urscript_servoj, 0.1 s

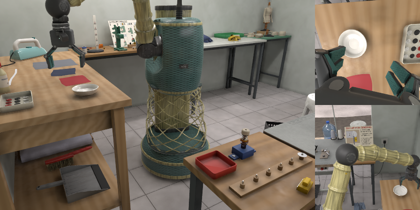R joints 152 5 -42 96 18 -61 -49, 632 -611 200, 0 0 -100, 0 -100 0, 112. Torso joints 405. Base. Camera 1643 -383 420, -92 13 -38, 15 99 -1
servoj([2.6474, 0.0845, -0.7354, 1.6721, 0.3076, -1.0592, -0.8524])
rq_move(0)
set_torso([0.405])
set_base([0.000, 0.000, 0.0000])

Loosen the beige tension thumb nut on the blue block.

servoj([2.6438, 0.0857, -0.7346, 1.6688, 0.3075, -1.0608, -0.8515])
set_base([0.030, 0.000, 0.0003])
